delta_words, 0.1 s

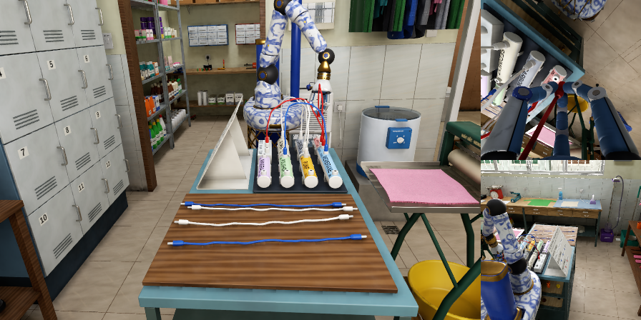R 354 374 1505, -13 97 -23, 99 14 1, 9, tips 0 -14 146, 10 6 145, -8 8 146. Base. Camera 1345, -1 37 93, 100 4 0

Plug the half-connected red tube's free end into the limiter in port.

R left 2 down 7 near 46 tipnear 4 ccw 4 open 5t500522487i477486483m524480479 B500500500
